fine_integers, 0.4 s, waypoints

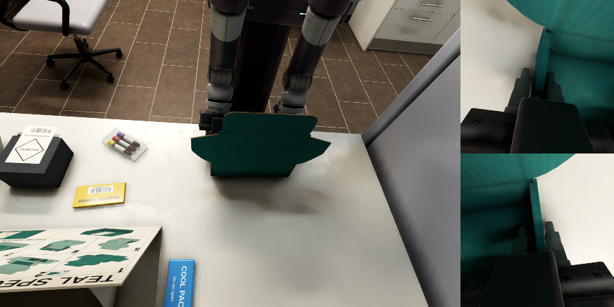R 487 -175 29, 60 -4 -80, 6 -99 9, 25. L 482 42 26, 59 3 -81, 2 -100 -2, 24. Base. Camera 872 -184 607, -56 8 -83, 0 99 10
48659,-17464,2935,29151,1373,9667,2516,48240,4215,2642,-29637,-275,-9602,2408,0,0,0

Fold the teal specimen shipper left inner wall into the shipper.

48365,-17792,8604,29792,730,8409,2743,47976,4480,8090,-29652,-378,-8460,3172,-2,-2,2
